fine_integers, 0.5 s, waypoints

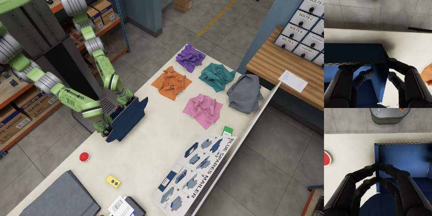R 557 -145 880, 1 0 -100, 1 100 0, 0, tips 19 -5 145, 18 6 145, -18 5 145, -18 -8 145. L 534 59 835, 21 13 -97, -2 99 13, 19, tips 18 16 145, 18 -19 146, -18 -17 146, -18 16 145. Base. Camera 1013 -210 1806, -30 34 -89, 78 63 -2
55650,-14513,88011,85,31334,-52,0,1867,-549,14470,1842,553,14490,-1842,523,14546,-1842,-829,14537,53357,5895,83510,-105,29208,1991,1931,1838,1603,14513,1842,-1928,14607,-1842,-1678,14608,-1842,1592,14514,0,0,0

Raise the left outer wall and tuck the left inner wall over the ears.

55512,-14481,86939,93,31437,-52,0,1866,1249,13472,1842,-2145,12795,-1842,-2369,12749,-1842,2074,12832,53387,6166,83440,-97,29229,2081,0,1838,849,14232,1842,-569,14157,-1842,25,13937,-1842,344,14031,-9,10,2
